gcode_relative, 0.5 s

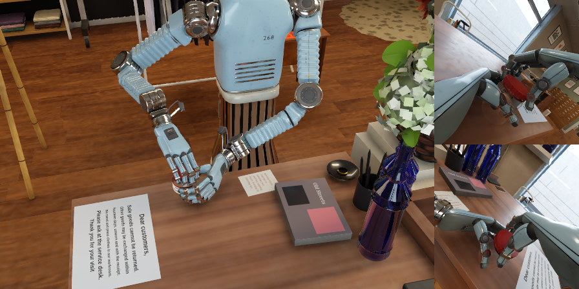R 378 -319 96, -1 -1 -100, 95 31 -1, 73, tips 14 45 128, 25 134 128, 6 136 127, -11 130 122, -28 132 106. L 381 -323 54, -23 -95 -20, -97 24 -1, 81, tips 16 -38 128, 25 -134 128, 7 -136 127, -11 -136 122, -28 -134 106. Camera 1380 -442 988, -77 18 -62, 24 97 -2

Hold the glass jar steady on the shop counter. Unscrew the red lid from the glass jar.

T1 G91 G1 X3.1 Y-4.2 Z1.6 A0.3 B-0.1 C35.7 S58.0
T1 M100 (thumb) 2.5 -0.1 -0.3
T2 G91 G1 X0.1 Y0.1 Z0.0 A0.0 B0.0 C0.0 S65.5
